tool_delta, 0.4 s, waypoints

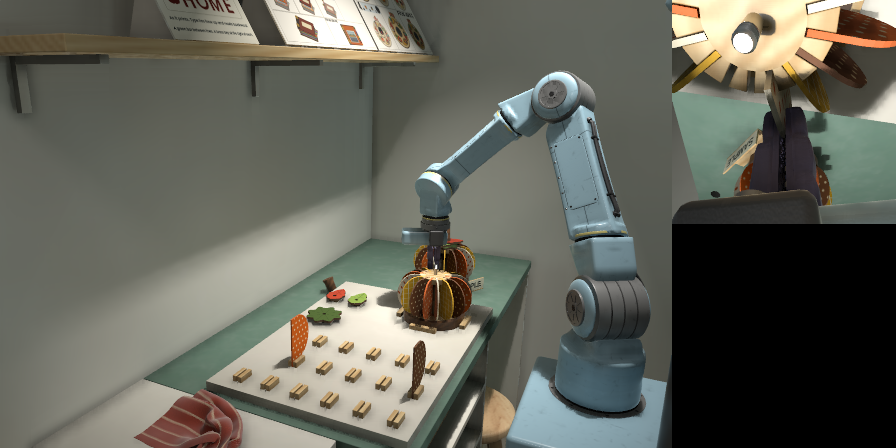R 232 452 1309, 0 100 -1, -100 0 7, 2. Base. Camera 581, 0 26 97, 100 0 0

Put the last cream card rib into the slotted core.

R500500505500501500498 B500500500
